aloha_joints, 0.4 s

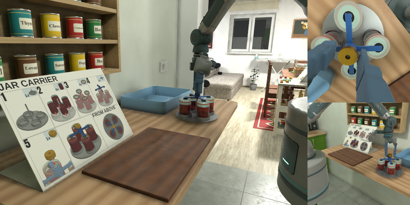R joints 43 44 92 0 43 -61, 473 -407 140, 0 0 -100, -31 95 0, 43. Torso joints 344. Base. Camera 346 700 361, 29 -92 -25, -95 -30 0
[0.744, 0.767, 1.614, 0.001, 0.758, -1.058, 0.48, 0.344, 0.000, 0.000, 0.000]

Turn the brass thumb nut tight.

[0.772, 0.766, 1.616, 0.002, 0.760, -1.999, 0.48, 0.344, 0.000, 0.000, 0.000]
